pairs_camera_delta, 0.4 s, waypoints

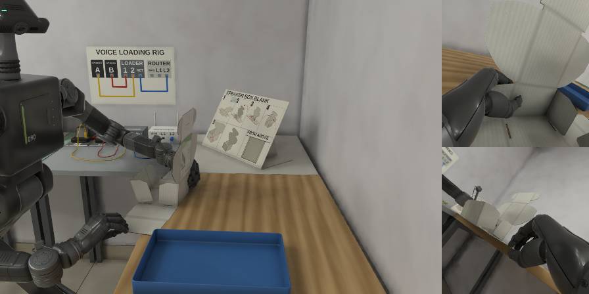R -294 233 1072, 58 21 79, 29 -96 4, 1, tips 15 38 124, 21 53 126, 4 54 125, -12 52 122, -27 50 110. L -120 119 1289, 5 67 -74, -94 28 19, 0, tips 19 -48 121, 22 -59 125, 5 -54 125, -13 -52 122, -27 -54 109. Base. Camera 555, 0 -95 -31

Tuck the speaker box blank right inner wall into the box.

R: position x=+7 y=+2 z=-5 rotation rx=+0.0 ry=-1.6 rz=-0.1 grip=-1 thumb thumb_x=+1 thumb_y=+11 thumb_z=-4 index index_x=-1 index_y=-8 index_z=-3 middle middle_x=+1 middle_y=-4 middle_z=-2 ring ring_x=+0 ring_y=-1 ring_z=+0 little little_x=+0 little_y=+0 little_z=+0 | L: position x=-2 y=+6 z=+1 rotation rx=+0.2 ry=-0.4 rz=+0.5 thumb thumb_x=-12 thumb_y=-15 thumb_z=-8 index index_x=-2 index_y=+17 index_z=-7 middle middle_x=+0 middle_y=+12 middle_z=-6 ring ring_x=+0 ring_y=-1 ring_z=+0 little little_x=+0 little_y=+0 little_z=+0 | base forward=+0 left=+0 turn_left=-0.1
